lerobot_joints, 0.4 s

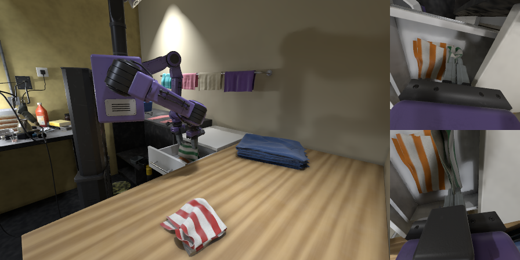R joints 63 -3 85 70 -94 -85 -15, 451 120 827, 9 11 -99, 88 46 13, 5. L joints 120 5 1 123 10 13 -83, 383 242 824, 13 1 -99, 88 46 12, 6. Torso joints 829. Base. Camera 109 -905 1230, 31 92 -26, 95 -32 1
{"right_j1.pos": 63.0, "right_j2.pos": -3.3, "right_j3.pos": 85.2, "right_j4.pos": 70.1, "right_j5.pos": -94.5, "right_j6.pos": -85.4, "right_j7.pos": -14.9, "right_grip.pos": 6, "left_j1.pos": 119.9, "left_j2.pos": 4.6, "left_j3.pos": 0.9, "left_j4.pos": 123.1, "left_j5.pos": 10.2, "left_j6.pos": 13.4, "left_j7.pos": -83.1, "left_grip.pos": 6, "t1.pos": 829.4, "forward.pos": 0.0, "left.pos": 0.0, "turn_left.pos": 0.0}

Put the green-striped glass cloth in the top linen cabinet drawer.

{"right_j1.pos": 58.6, "right_j2.pos": 2.4, "right_j3.pos": 79.2, "right_j4.pos": 79.1, "right_j5.pos": -106.1, "right_j6.pos": -78.3, "right_j7.pos": -8.8, "right_grip.pos": 0, "left_j1.pos": 108.6, "left_j2.pos": 0.9, "left_j3.pos": 4.1, "left_j4.pos": 123.3, "left_j5.pos": 4.9, "left_j6.pos": 30.4, "left_j7.pos": -82.0, "left_grip.pos": 0, "t1.pos": 829.0, "forward.pos": 0.0, "left.pos": 0.0, "turn_left.pos": 0.0}
